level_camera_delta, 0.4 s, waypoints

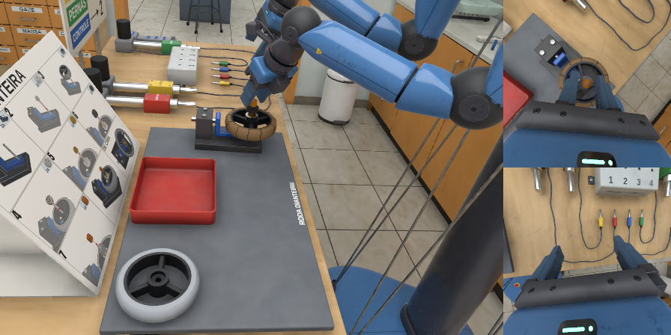R 43 369 1090, -42 89 18, -19 -28 94, 94. L 43 393 821, -30 86 42, 81 0 59, 34. Camera 532, 6 59 81, 100 -10 0

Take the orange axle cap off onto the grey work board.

R500500500 L500500500500500500466
